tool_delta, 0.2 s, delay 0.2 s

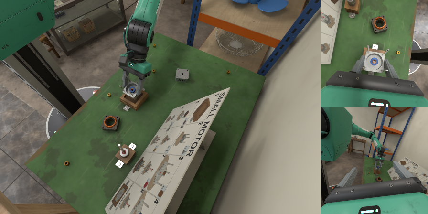R -469 288 142, 65 7 75, 70 -42 -57, 110. L -113 537 396, -23 91 -36, -84 0 54, 57. Base. Camera 617, 0 87 50, 100 0 0

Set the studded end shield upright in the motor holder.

R500500500 L495500506500528499490 B500500500
